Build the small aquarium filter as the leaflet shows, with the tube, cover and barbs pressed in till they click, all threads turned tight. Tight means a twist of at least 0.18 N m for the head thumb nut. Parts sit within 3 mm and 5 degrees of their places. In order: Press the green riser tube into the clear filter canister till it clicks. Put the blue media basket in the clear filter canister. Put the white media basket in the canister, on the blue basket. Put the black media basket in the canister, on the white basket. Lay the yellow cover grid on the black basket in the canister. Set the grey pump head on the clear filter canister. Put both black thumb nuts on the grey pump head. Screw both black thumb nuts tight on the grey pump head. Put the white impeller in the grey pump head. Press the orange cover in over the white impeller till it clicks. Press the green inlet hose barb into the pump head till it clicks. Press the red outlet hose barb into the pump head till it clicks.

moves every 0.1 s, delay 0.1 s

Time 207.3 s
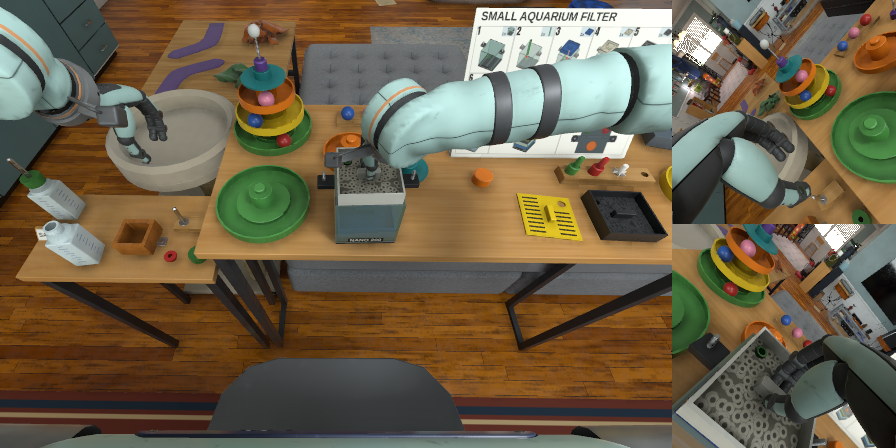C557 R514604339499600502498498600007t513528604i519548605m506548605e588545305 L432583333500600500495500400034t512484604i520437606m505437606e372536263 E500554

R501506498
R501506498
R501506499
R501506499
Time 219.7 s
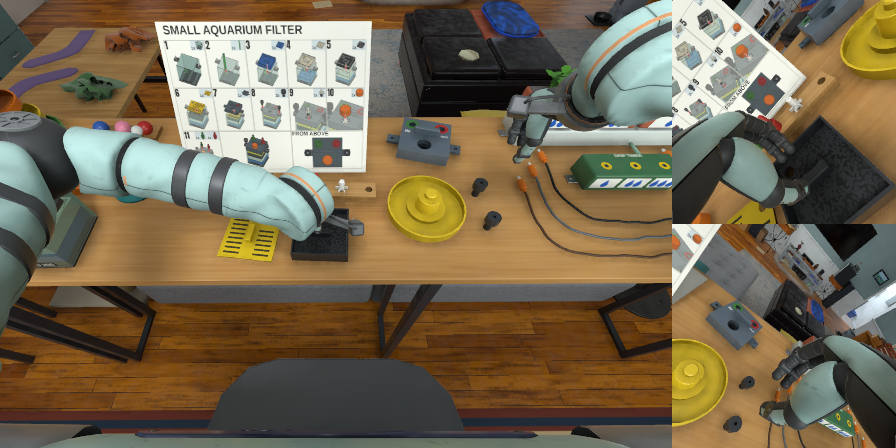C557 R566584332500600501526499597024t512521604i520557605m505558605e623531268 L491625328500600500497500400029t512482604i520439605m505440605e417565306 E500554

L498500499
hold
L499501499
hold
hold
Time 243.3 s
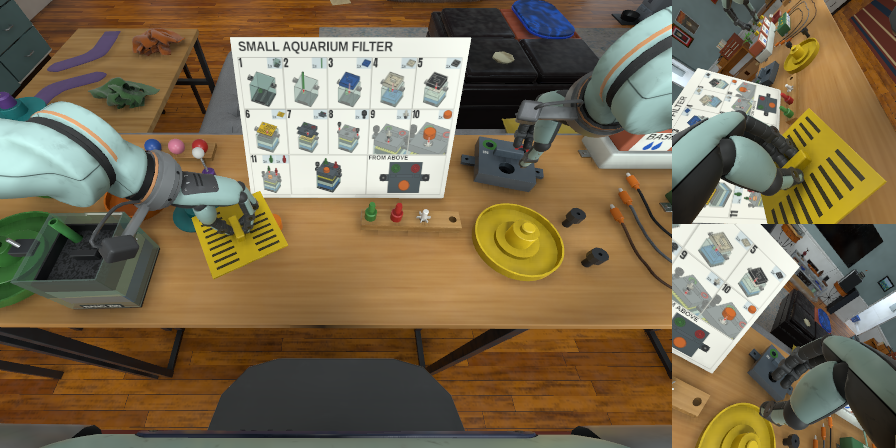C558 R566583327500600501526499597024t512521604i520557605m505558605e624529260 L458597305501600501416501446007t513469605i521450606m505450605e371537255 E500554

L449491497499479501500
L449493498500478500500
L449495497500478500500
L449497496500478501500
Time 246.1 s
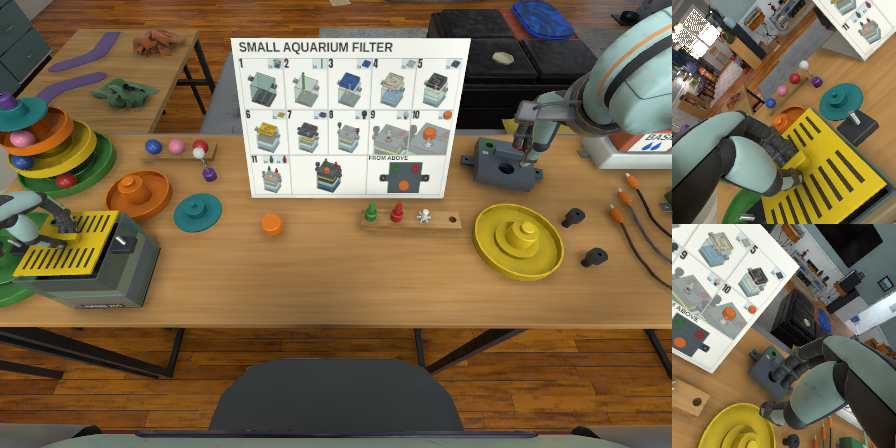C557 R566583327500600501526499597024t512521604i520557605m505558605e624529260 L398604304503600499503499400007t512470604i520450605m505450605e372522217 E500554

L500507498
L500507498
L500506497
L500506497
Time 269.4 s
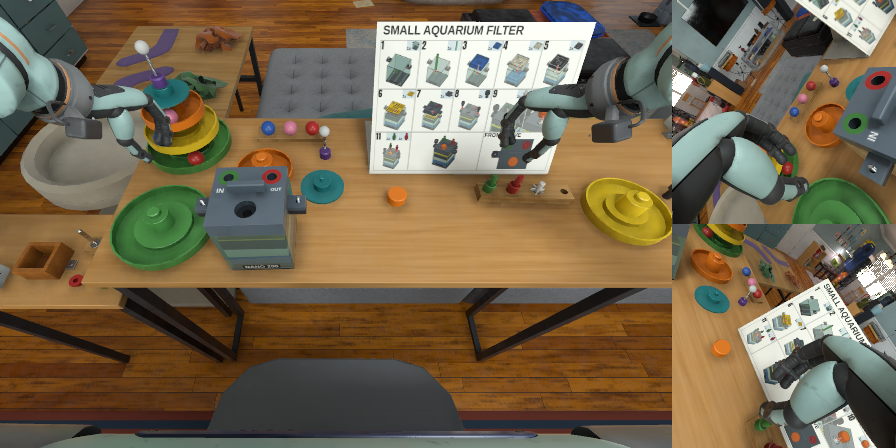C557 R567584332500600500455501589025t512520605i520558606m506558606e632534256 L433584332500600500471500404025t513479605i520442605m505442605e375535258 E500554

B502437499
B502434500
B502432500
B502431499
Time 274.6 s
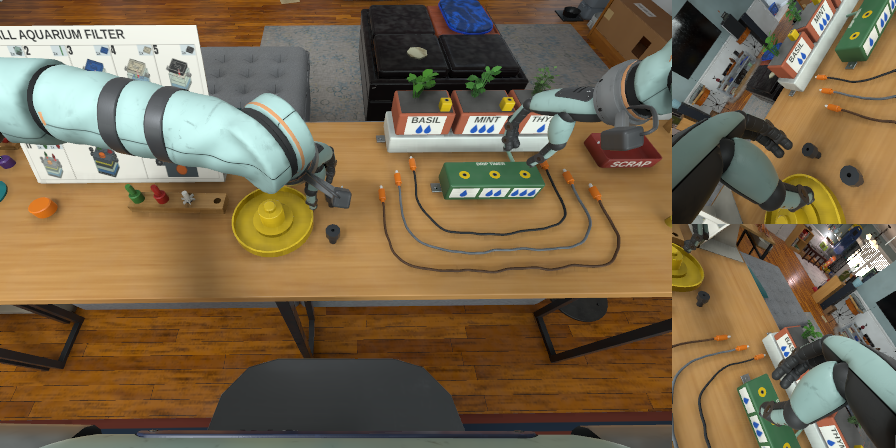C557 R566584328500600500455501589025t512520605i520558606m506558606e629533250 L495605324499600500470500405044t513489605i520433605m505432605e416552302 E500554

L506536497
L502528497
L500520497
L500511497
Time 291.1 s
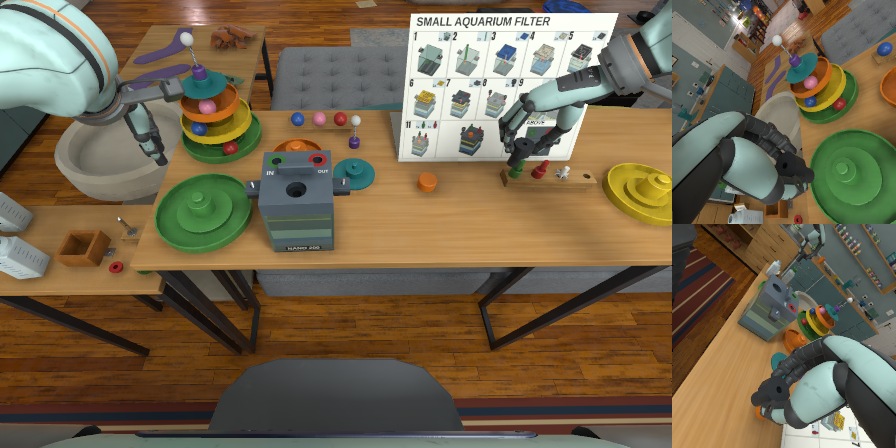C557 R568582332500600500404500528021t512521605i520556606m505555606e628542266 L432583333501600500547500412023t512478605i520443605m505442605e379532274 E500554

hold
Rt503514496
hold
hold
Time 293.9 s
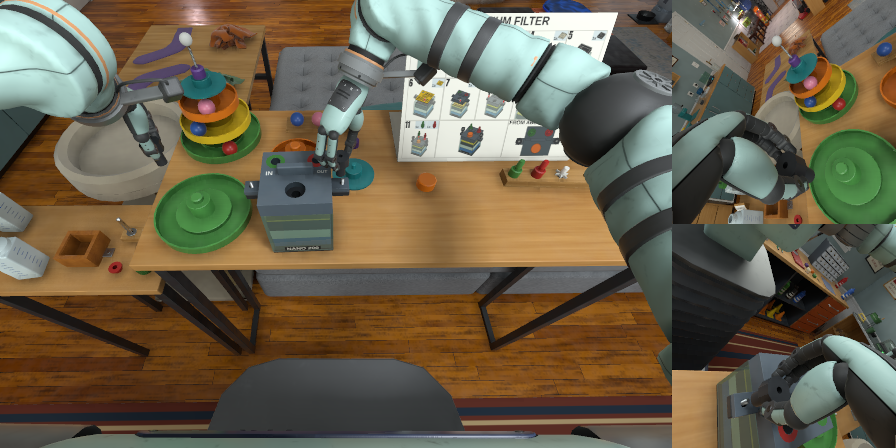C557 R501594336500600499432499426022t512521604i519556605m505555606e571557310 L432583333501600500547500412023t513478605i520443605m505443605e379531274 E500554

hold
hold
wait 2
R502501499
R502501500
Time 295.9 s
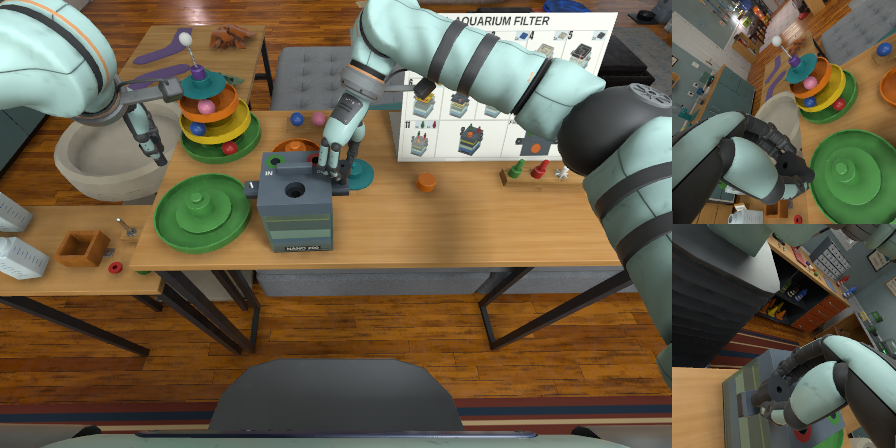C557 R502598336500600499432499427022t512521604i519556605m505554605e572560310 L432583333501600500547500412023t513478605i520443605m505443605e379532274 E500554

R501500499
hold
hold
Lt500491498i499505499m501504499
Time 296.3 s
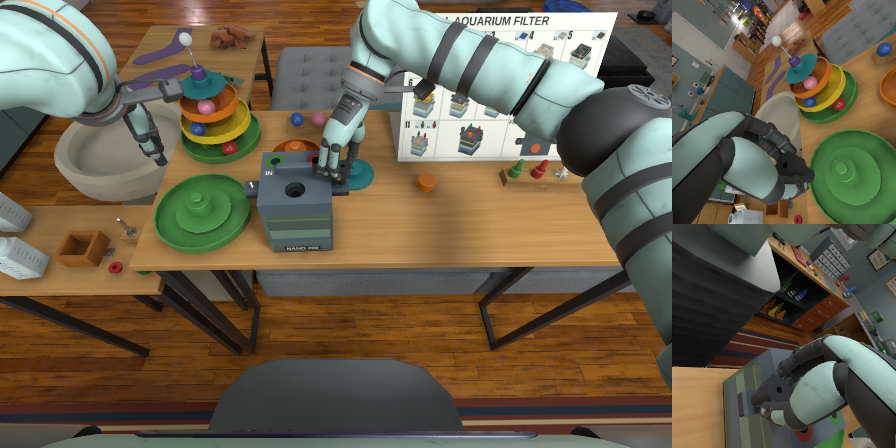C557 R502598336500600499432499426022t512521604i519556605m505554605e572560310 L432583333501600500547500412023t513478605i520443605m505443605e379532274 E500554

hold
hold
L511499499
L522497500501499501500
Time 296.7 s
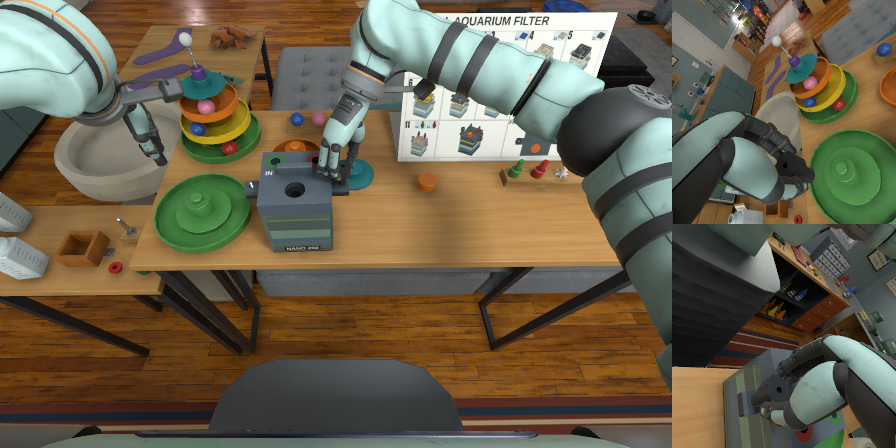C557 R502598336500600499432499426022t512521604i519556605m505554605e572560310 L434583333501600500547500412023t513478605i520443605m506442605e380531275 E500554

L532495500502497501500
L539493501502497501500
L543494501502497501500
L544499500503496501500t501489497i499506498m499505498
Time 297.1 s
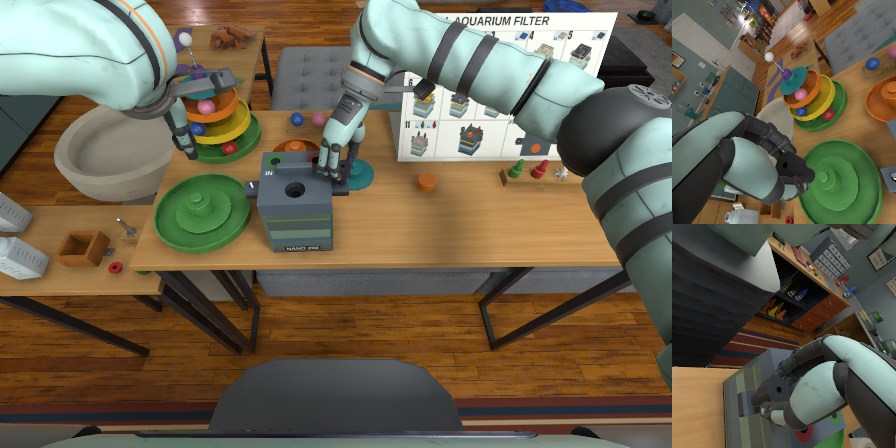C557 R502598336500600499432499426022t512521604i519556605m505554605e571560310 L450580334499600503551503414023t513478605i520443605m506442605e392527288 E500554

L539510500503496501500t501487497
L530521500502496500500m500506498
L517526499502498500500t502487497
L507526498501499500500
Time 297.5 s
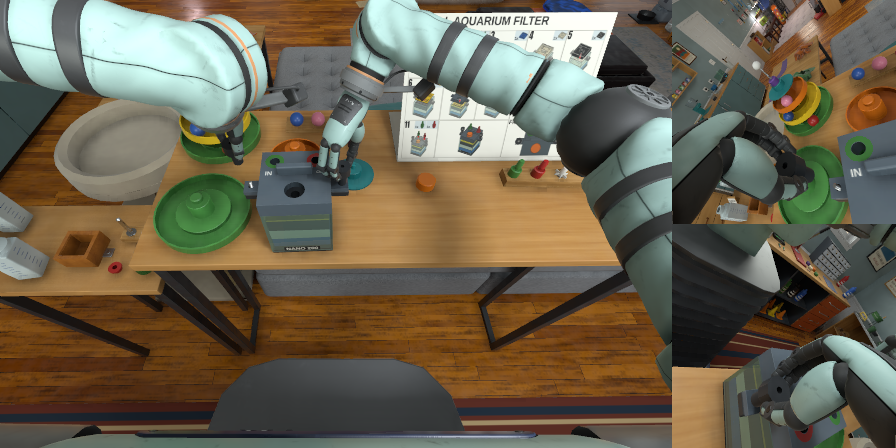C557 R502598336500600499432499426022t512521604i519556605m505555605e571560310 L462587334497600506556507417022t513478605i520444605m506443605e406527298 E500554

L502521498
L500516499
L500508499
hold
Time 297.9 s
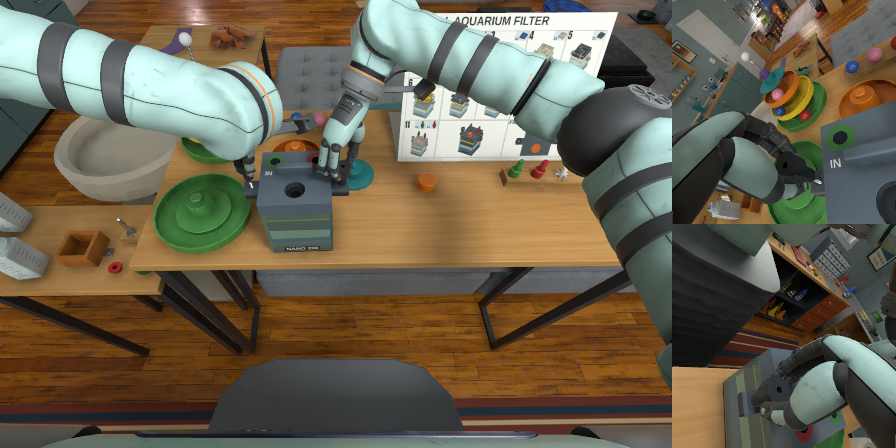C557 R502598336500600499432499426022t512521604i519556605m505555605e571560310 L463594334497600506556507417022t513478605i520443605m506443605e407531300 E500554

hold
L501501499
hold
L501501499499500500500
L501501500495499500500
L501502500495499500500
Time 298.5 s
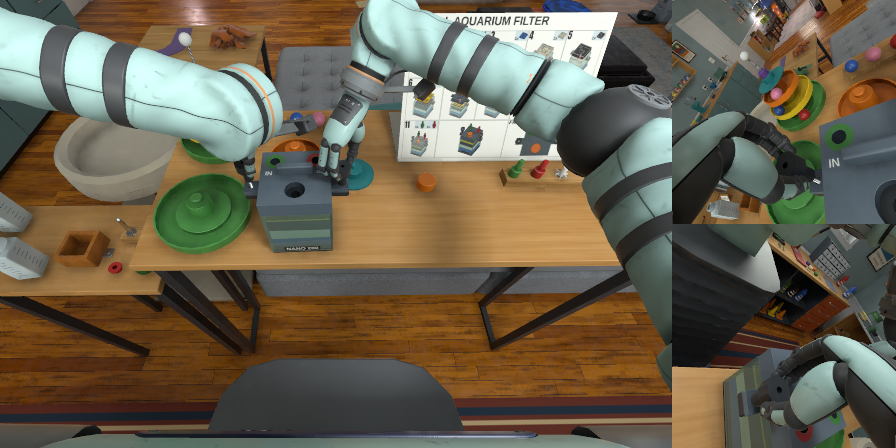C557 R502598336500600499432499426022t512521604i519556605m505555605e571560310 L463594334498600505556505417022t513478605i520443605m506443605e408531301 E500554

L501504499498500500500
L500505499
L500506499
L500506499
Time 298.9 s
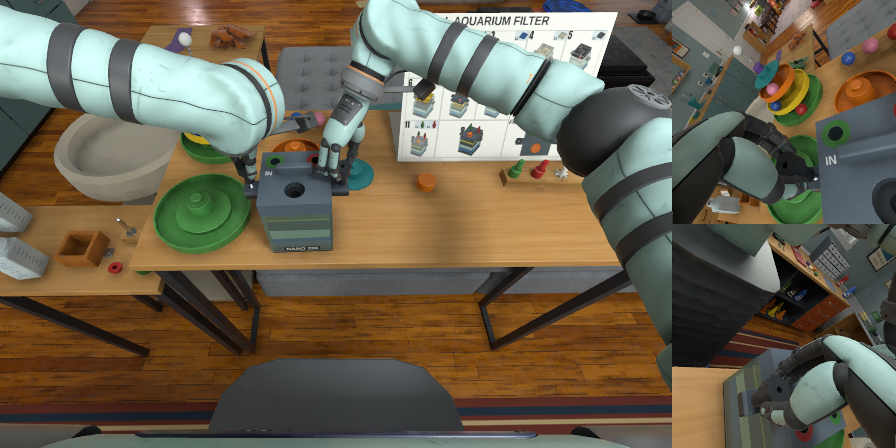C557 R502598336500600499432499426022t512521604i519556605m505555605e571560310 L463596334498600501557502418022t513478605i520443605m506443605e408533301 E500554

L501506499
L501506498
L501506498
L500505499
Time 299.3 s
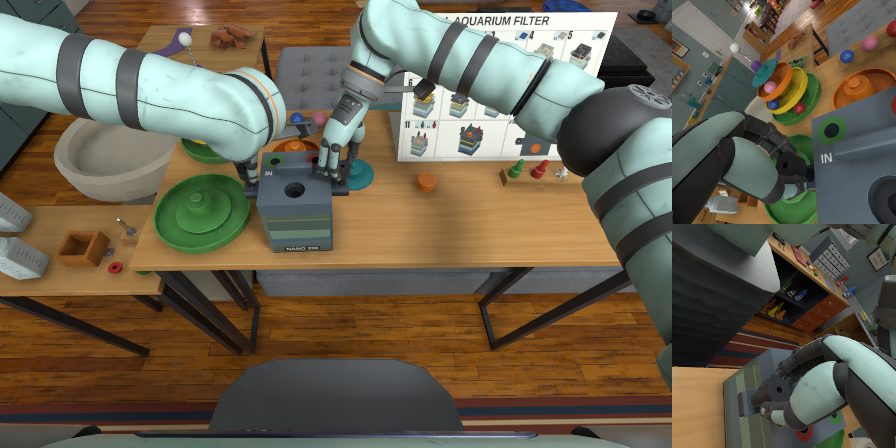C557 R502598336500600499432499426022t512521604i519556605m505555605e571560310 L463599334498600501556502418022t513478605i520443605m506443605e408534301 E500554

hold
hold
R501501499500508501500 L501503499500508500500e492511498
R501501499500518501500 L501503498499519500500
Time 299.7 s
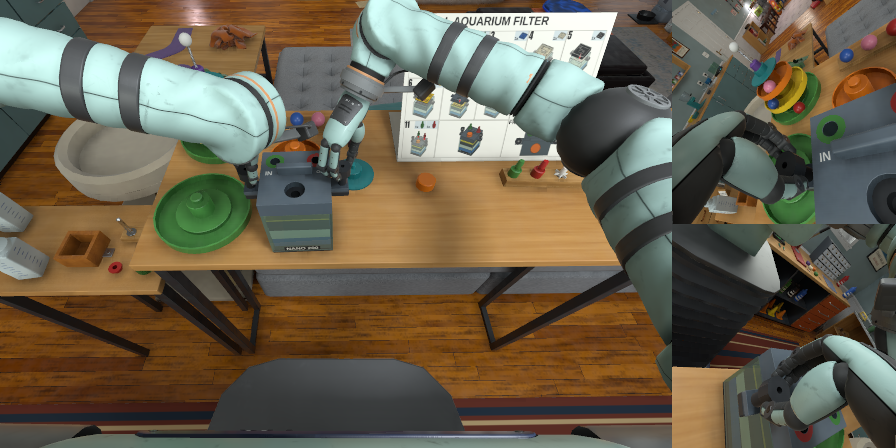C557 R502598336500600499431499428022t512521604i519556605m505555605e573561309 L463599335497600501555502416022t513478605i520444605m506443605e406536301 E500554

R501501499500530500500 L500503498499530500500
R501501499500540500500 L500503498500540500500
R501501499500544500500 L500503498500545500500
R501501499500545500500 L500503498500546500500
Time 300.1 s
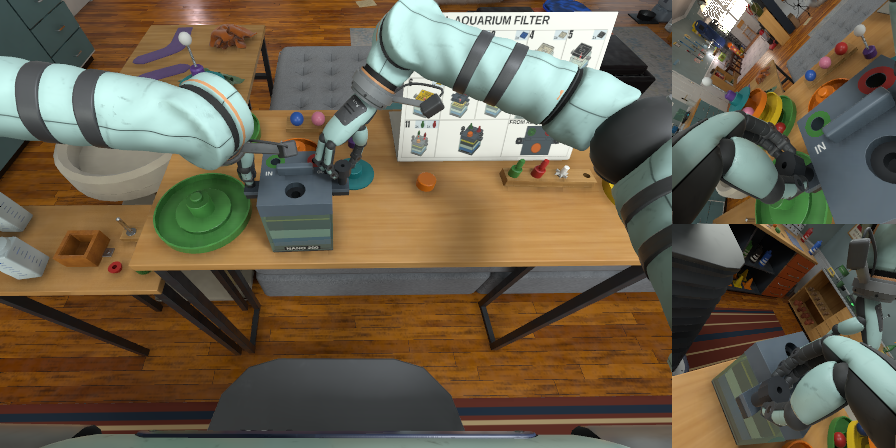C557 R502598336500600500405499470021t511521604i519556605m505555605e586560306 L463599334498600501508501400022t513478605i520443605m506443605e392545293 E500554

R501501499500545501500 L499503498500545500500
R501501499500545501500 L499503498500545500500
R501501499500544501500 L499503498500546500500
R501501499500544500500 L499503498500546499500
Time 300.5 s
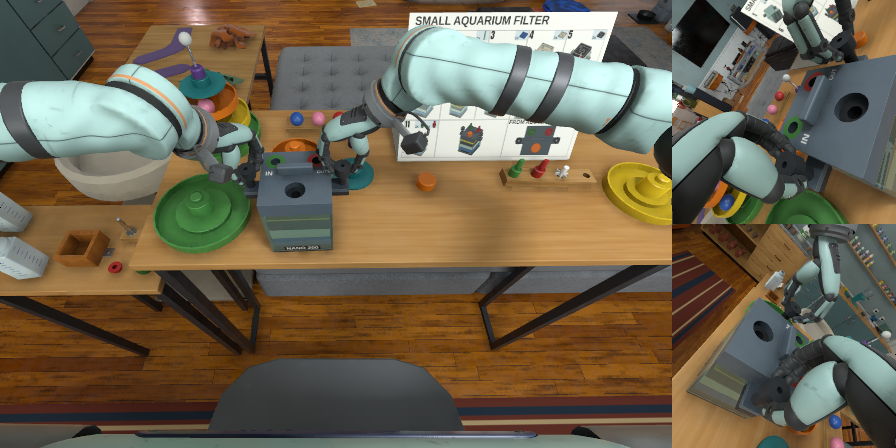C557 R502598336499600500407499537021t511521604i519556605m506555605e593553303 L463599334498600502443501418022t513477605i520443605m506442605e382547283 E500554

R501500498500545500500 L499503499500545499500
R501500498501545500500 L499503500500545499500
R501501499500546500500 L499502500500545500500
R501501499500545500500t504514497m500493497 L500502499500545500500
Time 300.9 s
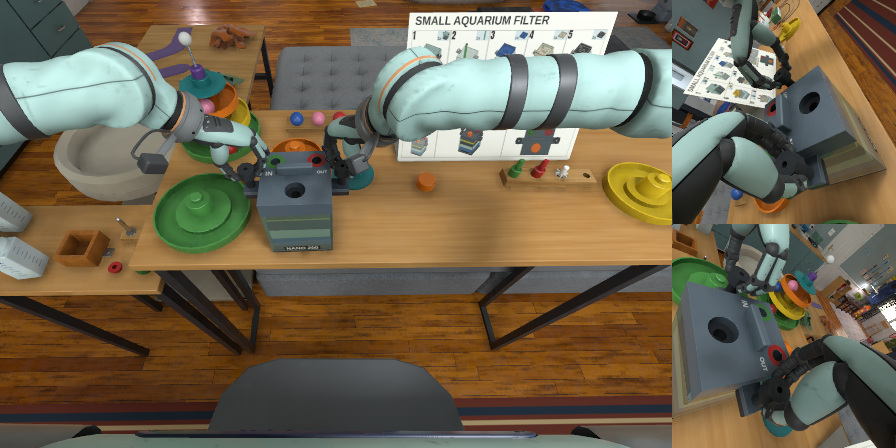C557 R502598336499600500451499587021t511522604i520556605m506555606e587546306 L462599334500600502404501473022t514477605i520443605m506443605e383551285 E500554

R501500498500545499500 L500503499499545500500
R500500498500545499500 L500502500499545500500
R500501498500545499500 L500502500500546500500
R500500498501542499500 L500502499500543500500
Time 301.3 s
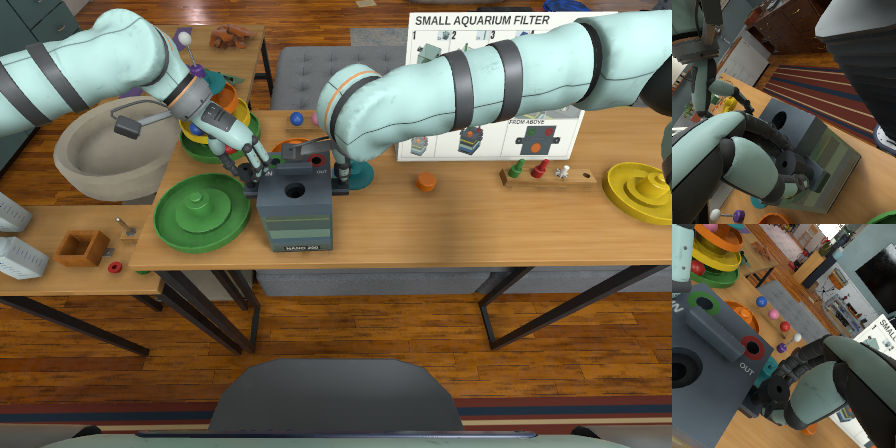C557 R502598336499600500518500598021t512521604i520556605m506555605e569535309 L462599334502600501408501540022t514477605i520443605m506443605e393556294 E500554

R500500498501526499500 L500502499500526500500e520496515
R500500499500510499500 L500502499500509500500
hold
Rt504510498i499494499m499495499
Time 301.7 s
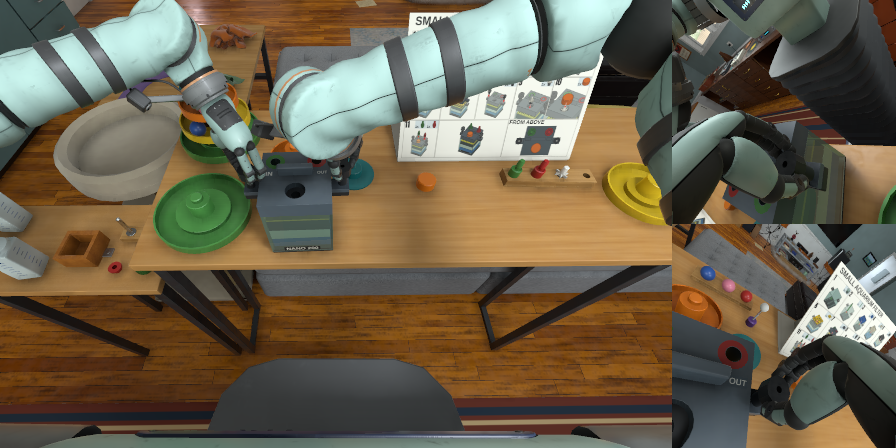C557 R503598336500600501548499588021t512521604i520556605m506555605e561531308 L462599334503600500425502566022t514477605i520443605m506443605e398556298 E500554

Lt499488497
hold
hold
R499501499
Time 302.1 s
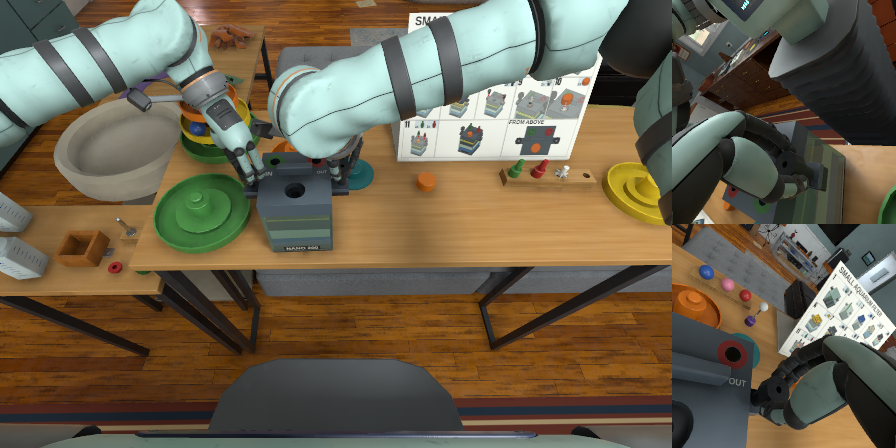C557 R503598336500600501548499588022t513521605i519556606m505555606e561531309 L462599335503600500425502566022t513477605i520443605m506443605e398556298 E500554

hold
hold
Rt502512497i499492497m500494497 L500501499
hold
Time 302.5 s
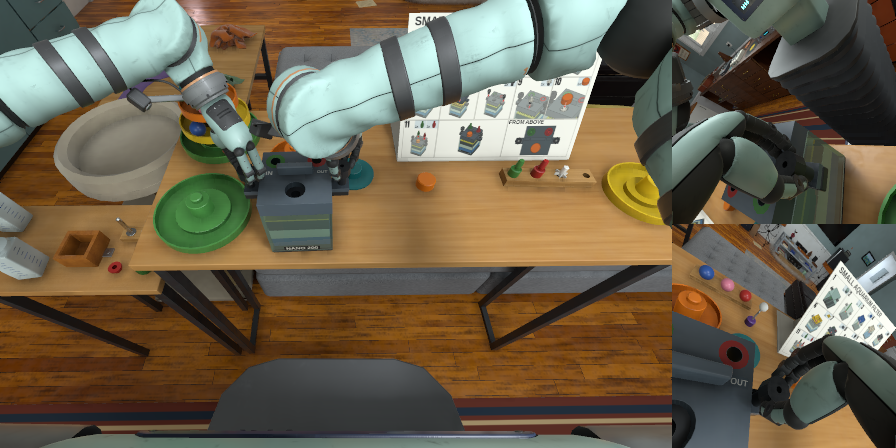C557 R502598336500600501548499588022t513521605i519556606m505555606e561531309 L462599335502600500425502566022t513478605i520443605m506443605e398556298 E500554

Ri500493498
Rm500495498
hold
L500501499
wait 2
Li499506499
R500500499500498500500t501505499i499497499m500497499 L500502499500499500500t500494498i500503499m500503499
R500500499500497500500t500499500i500501500m500501500 L500502499500498500500t500501500i500500499m500499500
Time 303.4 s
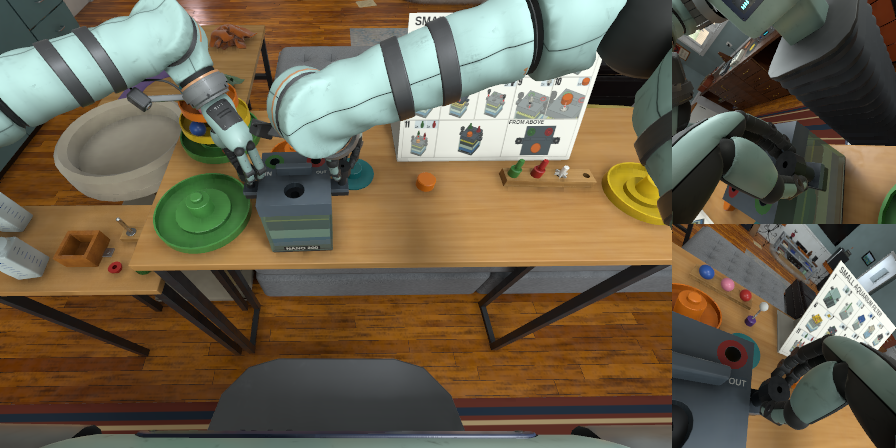C557 R502598336500600501548499588022t512521604i520556605m505555605e561531309 L462599335502600500425502566022t513478605i520443605m506443605e398556298 E500554

R500501499500498500500 L500502499500498501500i500499500
R499501499500495500500t500499500i500501500m500502500 L500502499500495501500t500501500i500498500m500498500
R499501499500478500500t500498500i500502500m500502500 L500501499500479500500t500502500i500498500m500498500
R500501499500462500500t500497500i500503500m500503500 L500501499500462500500t500503500i500497500m500497500
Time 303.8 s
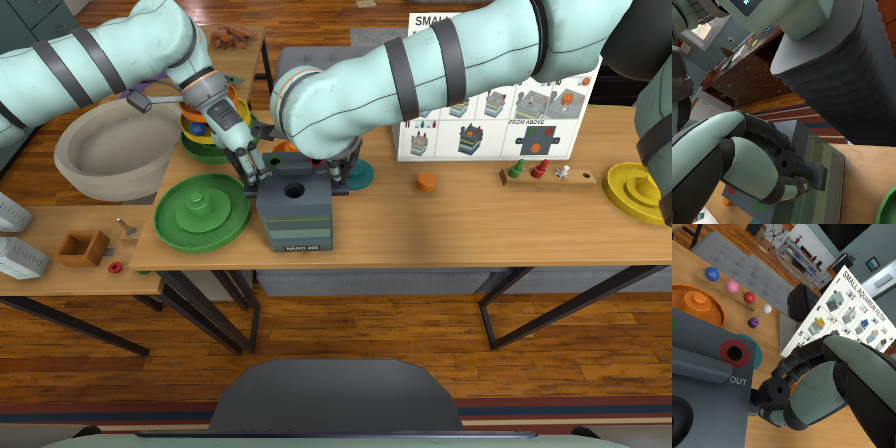C557 R502598336500600501539499592026t512519605i520558605m505558606e566534309 L462599335502600500419501559026t513480605i520441605m506440605e395556296 E500554

R501501498500455500500t500495500i500505500m500506500 L501501498500454500500t500506500i500495501m500496500
R502501498500453500500t500497500m500505500 L501500498499453500500t500504500m500496500
R502501499500453500500 L501499498499453500500m499498500
R502501499500453500500 L502500499500453500500i499500500m499500500
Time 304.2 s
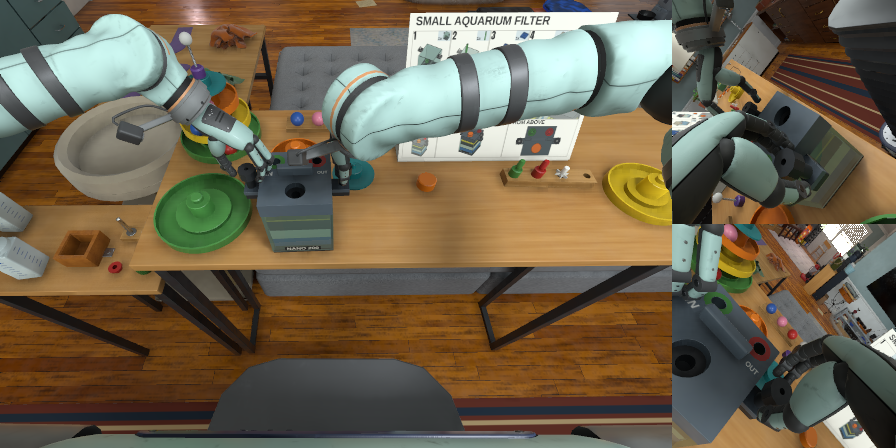C557 R502598336501600500472500596035t512516605i520563605m505563606e585546306 L462599335501600500400501495036t513484605i520436605m506436605e384552286 E500554

R502501500500453500500 L502500499500454500500i500501500m500501500
R501502500500454501500 L501500499500454500500i500501500
R500502500500454501500 L501500499500454500500
R501501500500453500500 L501500499500453500500
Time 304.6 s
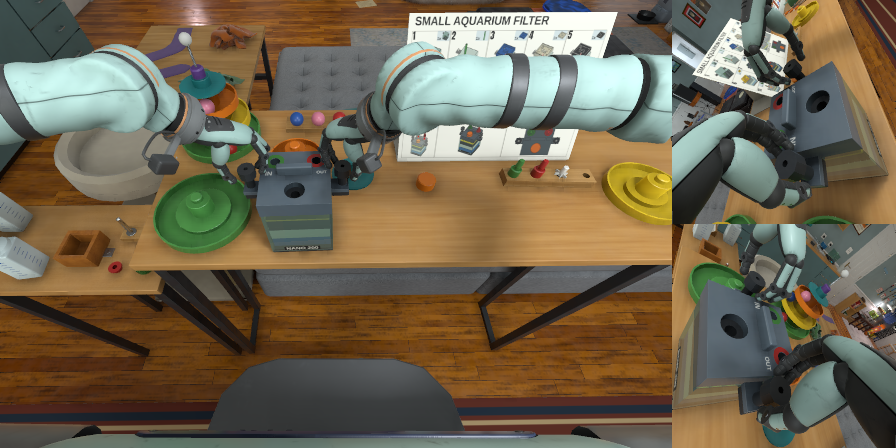C557 R502598336501600501416500554035t512516605i520563605m505563606e593552303 L462599334500600500428500431036t513485605i520436605m506436605e382545283 E500554

R500501499499453500500 L501500500500453500500
R500501499499453500500 L501500500500453500500
R500501499500453500500 L501500500501453501500
R500501499500453501500 L501500499500452501500e537481528
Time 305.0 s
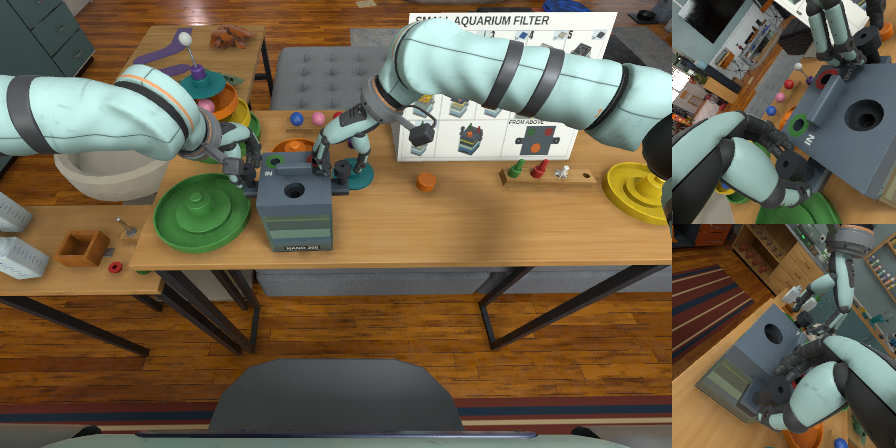C557 R502598336501600500401501486035t512516605i520563605m505563606e586559306 L463599334501600499490499400036t513485605i520437605m506436605e391542292 E500554

R500501498500453500500 L500500499500453501500
R500500498500457500500 L500500499500456501500
R500500498500474500500 L501499499500473501500
R500501498501491500500 L500500498500490502500
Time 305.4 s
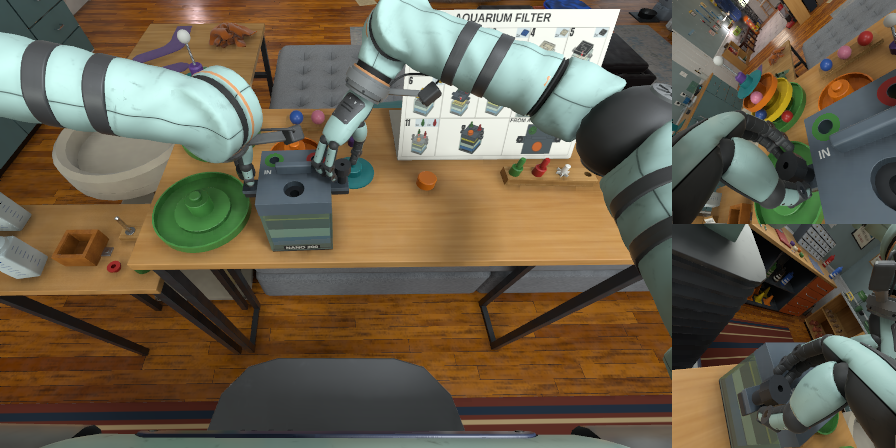C557 R502598336499600499430499429035t512515605i520563605m505563606e572559309 L463598334501600500553500415036t513485605i520437605m506436605e406533300 E500554

L500500498500498501500
R500500498
Rt500504500i500497500m501497500 Lt500497500i500503500m500502500
R500501498t500506500i500495500m500494500 L500501498t500495500i500505500m500504500
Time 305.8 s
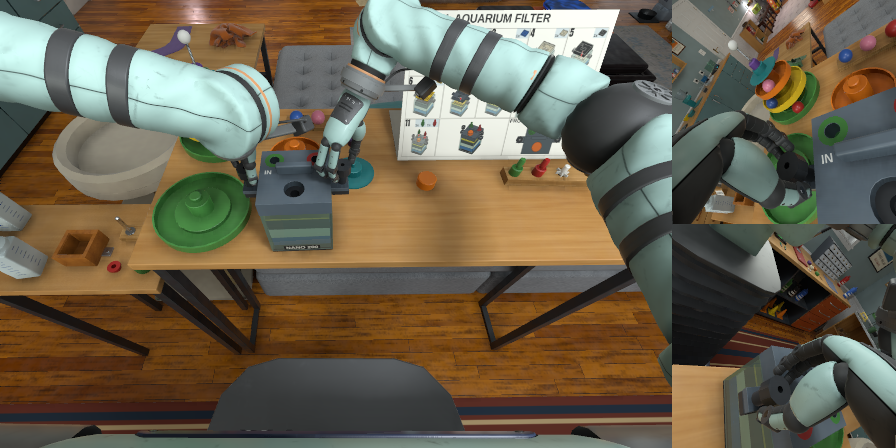C557 R502598336499600500433500426035t512516605i520563605m505563606e572559310 L463598334500600500556500417035t513484605i520437605m506436605e407532300 E500554

R500501497500501499500t500506500i500495500 L500500498500501500500t500495500i500505500m500504500
R501500497500502500500t500502500i500494500m500494500 L500500498500502500500t500495500i500506500m500504500
R501500497500502500500t501500500i500494500m500494500 Lt500495500i500506500m500504500
R500501497500502500500i500494500m500494500 L500501498500502500500t500500499i500501500m500504501
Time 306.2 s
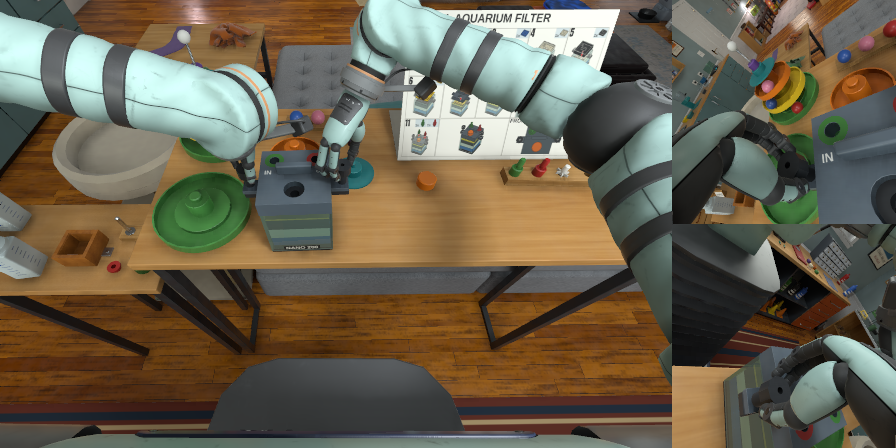C557 R502597335499600500431500427025t512519605i520556606m505556606e573559309 L463598334500600500555500416025t513479605i520442606m506441605e406532300 E500554

R500501498500506500500t501502500i500498500m500499500 L500501498500506500500m500502500
R501501499500524500500t502509498i499498499m500498498 L501501498500524500500t500494499i499505499
R501501499500543500500t502515497i499497499m500496498 L501501498499543500500t500488498i499508498m500503498
R501500498500552500500t502517496i499494498m500493497 L501501498500552500500t500485497i499509498m499505498
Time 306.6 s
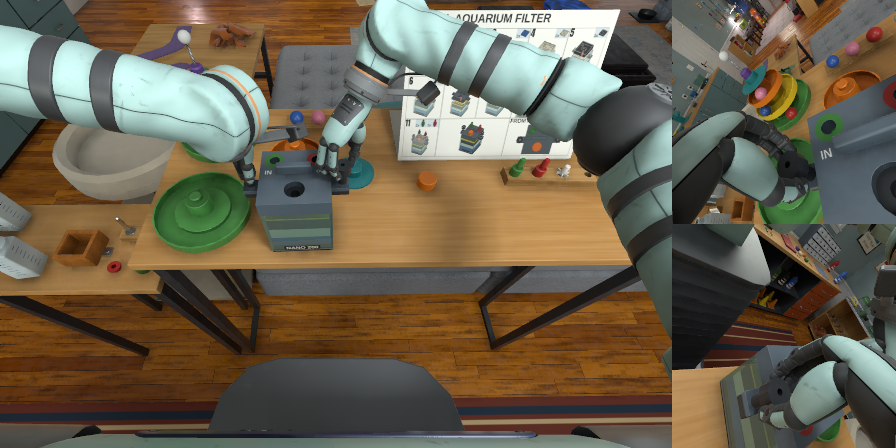C557 R502598335500600500415500448023t512519605i520554606m505555605e581560307 L463598334500600500531500405023t513479604i520443606m506442605e397538295 E500554

R501500498500554500500t502515496i499493498 L500501498500554500500i499509498m499506498
R501500498500554501500m500492497 L500500498500554500500
R501500498501554501500t504515497 L500501498500554499500
R501500497500553501500 L500501498500553499500
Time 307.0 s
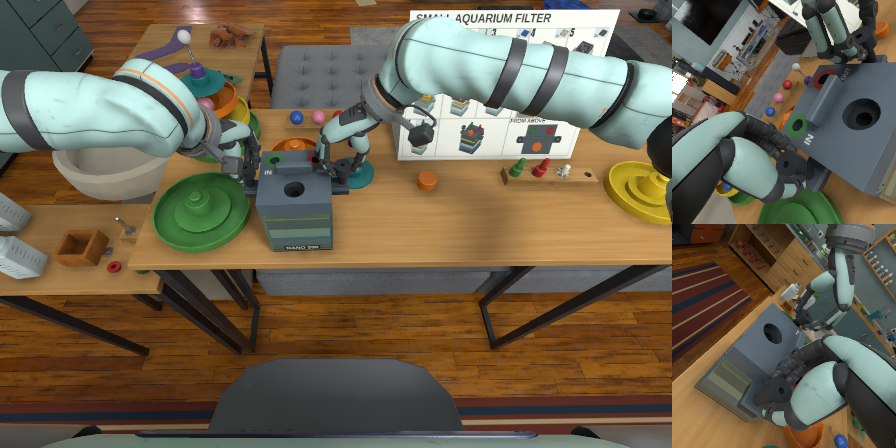C557 R502598335501600500404501527022t511521604i521554605m506555606e593551303 L463598333498600499452498412022t513477604i521443606m505442605e383544284 E500554

R500500497500553501500 L500500499500553499500
R500500498500554500500 L500501500500553499500
R499500499501554500500 L500501499500553499500
R499500499501554500500 L500500498499554499500
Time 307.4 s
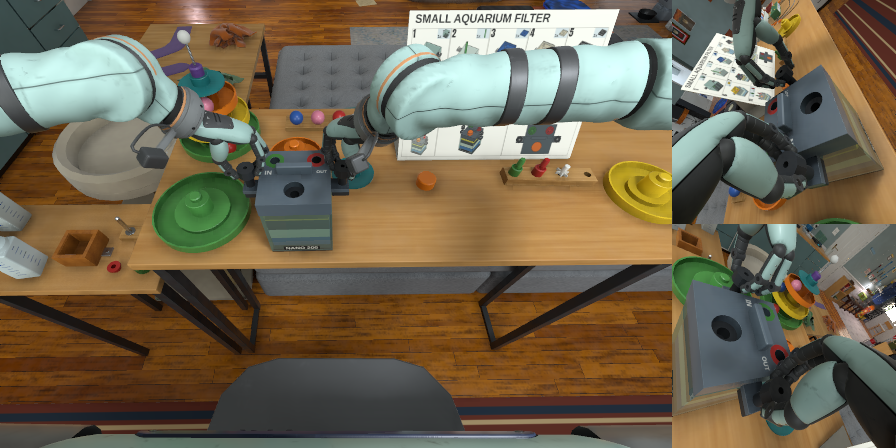C557 R502598335500600499453501588022t511521605i521554605m506555606e584542306 L462598334498600500403499474021t512477604i521443606m505442605e384550285 E500554

R499500498501554500500 L500500498499554499500
R499500498500554500500 L501500498500554500500e533505529
R499500498500550499500 L501500498500550500500
R500499498501531499500 L501500498500531500500
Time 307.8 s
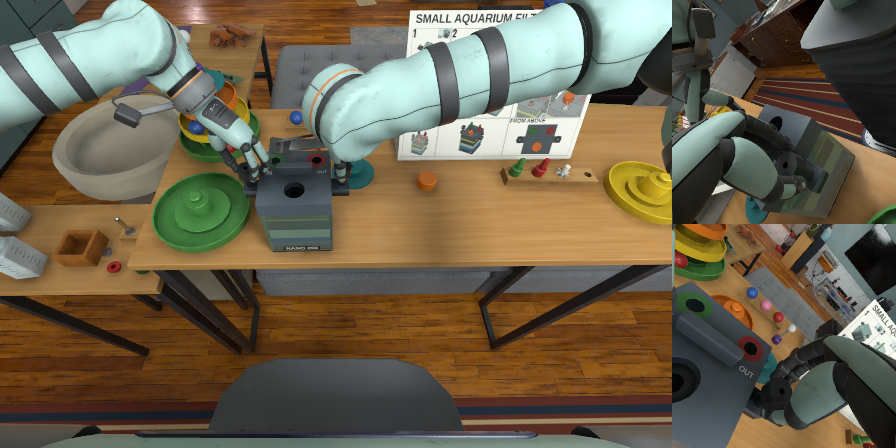C557 R502598335499600499532501595021t511521605i521554605m506556606e563530308 L463598334500600500415500553021t512477605i521444606m505442605e397554297 E500554

hold
hold
hold
Rt503510497i499495498m499493497 Lt502490497i499506498m500505498
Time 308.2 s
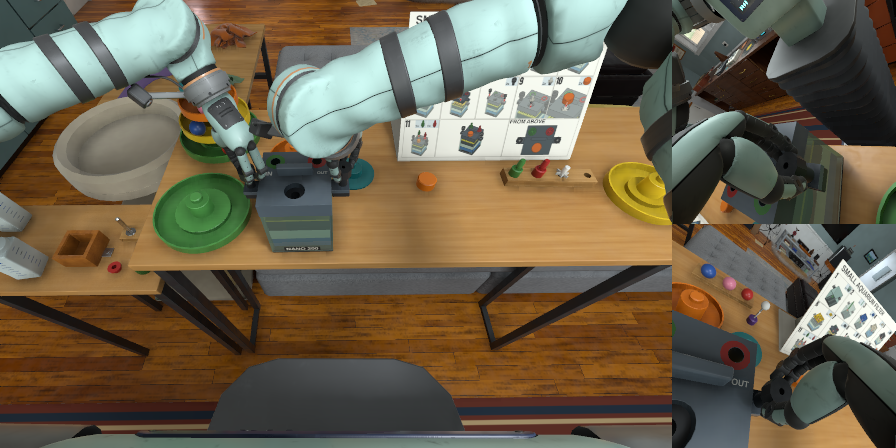C557 R502598335499600500548500588021t511521605i521554605m506556606e560528307 L463598334500600500426500567021t512478605i521444606m505443605e399554298 E500554

R499500498500498500500t501504499i500498499m500497499 L500500498500498500500t501497499i500502499m500502499
R499500498500497500500t500499500i500501500m500501500 L500500497500497500500t500501500i500499500m500499500
R500499498500494500500t500499500i500501500 L500500497501493500500i500498500m500498500
R500500498500476500500t500498500i500502500m500502500 L500500498501476500500t500501500i500497500m500498500
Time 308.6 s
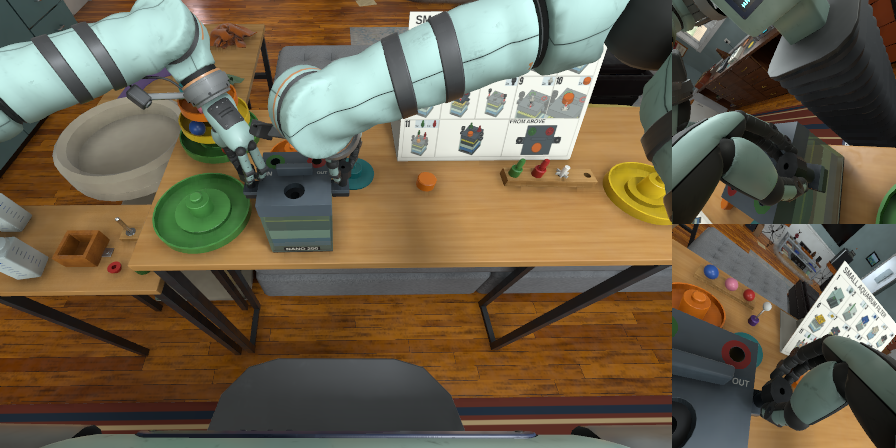C557 R502598335499600500545500589024t511520605i521556605m506557606e562529308 L463598334500600500423500564024t512480605i521444606m505442605e397554297 E500554

R500501498500456500500t500498500i500502500m500502500 L500501498500457500500t500501500i500497500m500497500
R501501498501448500500t500495500i500506500m500505499 L501501499500448500500t500505500i500493500m500494500
R502501499501447500500t501496500i499507500m500506499 L501500499500446500500t501505500m500494500e476483476
R502501499500447500500i499505500m500504500 L501500499500446500500i499497500m501497500
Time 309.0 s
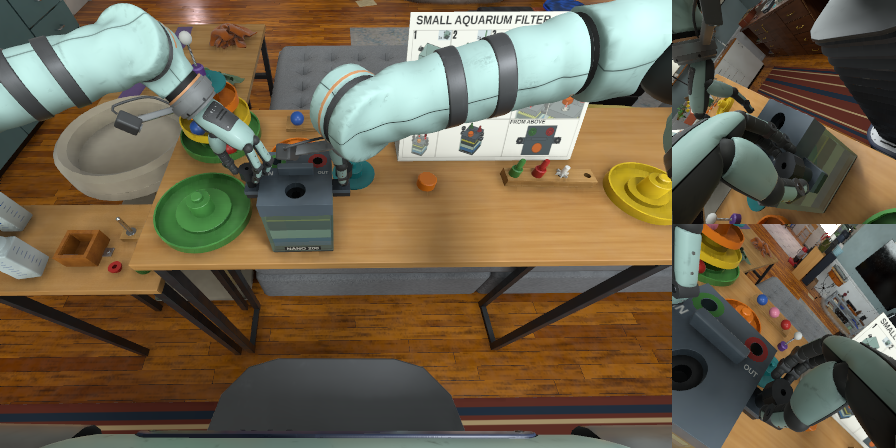C557 R502598335500600500482501598032t511516605i521560605m506561606e582542307 L463598334499600500400499505032t512482605i521438606m505437605e386551287 E500554

R502501499500447501500m500501500 L501500499501447500500m501501500
R501502500500448501500t501500500e523520491 L501501499501448499500
R501501501500449501500 L501501499501449499500
R501501500500448501500m500499500 L501501499501448500500
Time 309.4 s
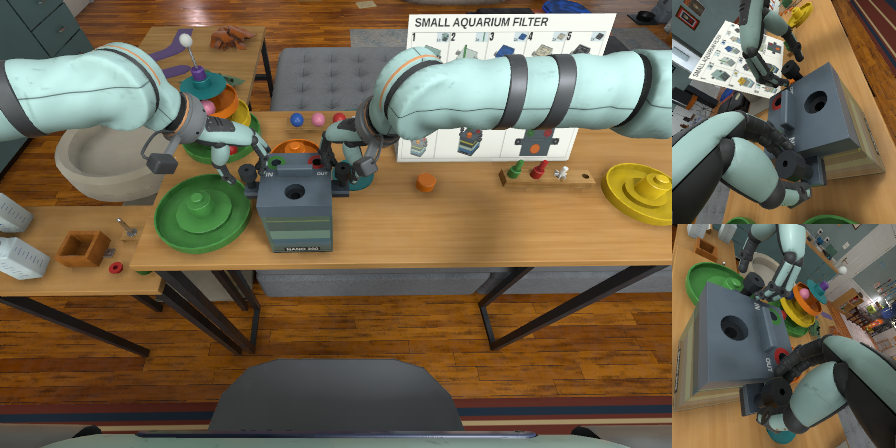C557 R502599335501600500417501556036t512515605i520563605m506564605e593551303 L462599334499600499427499432036t513485605i520437606m506436605e383543284 E500554

R500500500500447501500 L501499500501447500500
R500501500500446500500 L501499500501446499500
R500501499500446500500 L501500500501446500500
R499500498500446500500 L500501500500446501500
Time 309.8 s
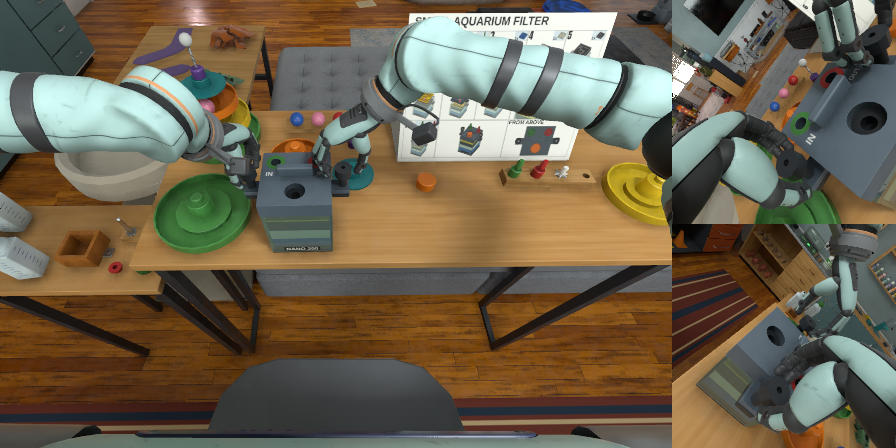C557 R502599336501600500402501478036t512515605i520563605m506563605e584559306 L463599334501600499499499400036t513485605i520437606m506437605e393540293 E500554

R499500498500449500500 L500500499500449501500
R500500498501467500500 L500499499501467502500
R500500498501488500500 L500499499501488502500
hold
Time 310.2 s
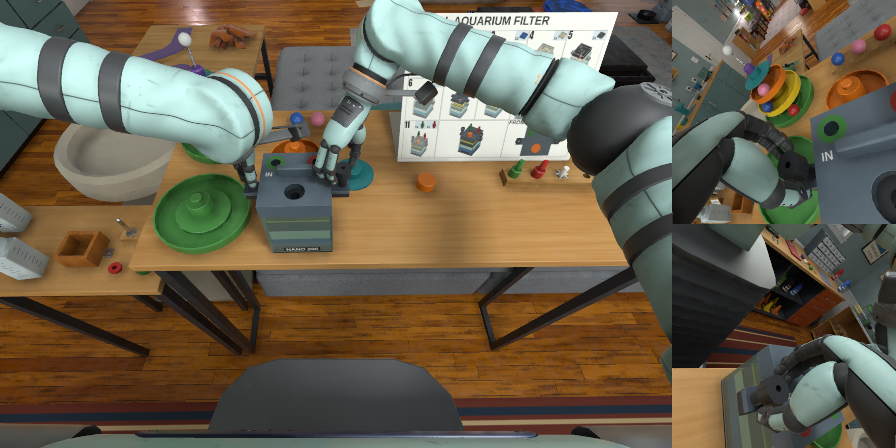C557 R502598335499600500432499427036t513515605i520563605m506563605e573559309 L463598334500600501555501417036t513485605i520437606m506437605e406532300 E500554

hold
hold
hold
R501502499 L501502500
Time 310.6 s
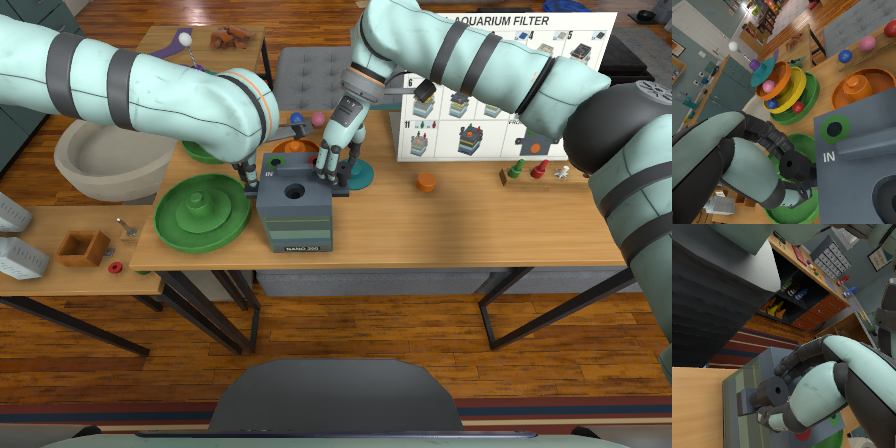C557 R502598335499600500432500427036t513515605i520563605m506563605e572559310 L463598334499600501556501417036t513485605i520437606m506437605e407533301 E500554

R501502499 L501502500
hold
hold
R501500497t500502500i500498500m500497500 Lt500497500i500503500m500502500
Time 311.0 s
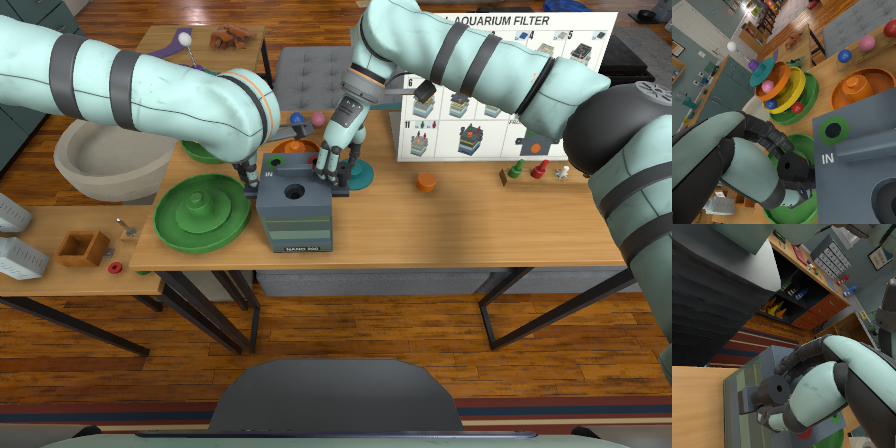C557 R502599335499600500432500427036t513515605i520563605m506563605e572559309 L463599334499600501556501417036t513485605i520437606m506437605e407533300 E500554

R501500497500501500500t500505500i500495500m500495500 L500500497500501500500t500495500i500506500m500505500
R501501497500502500500t500505500i500495500m500495500 Lt500495500i500506500m500505500
R501501498t500505500i500495500m500495500 L501501498500501500500t500495500i500506500m500505500
R501501499500502500500t500499500i500495500m500495500 L501501499500502500500t500496500i500501500m500505500
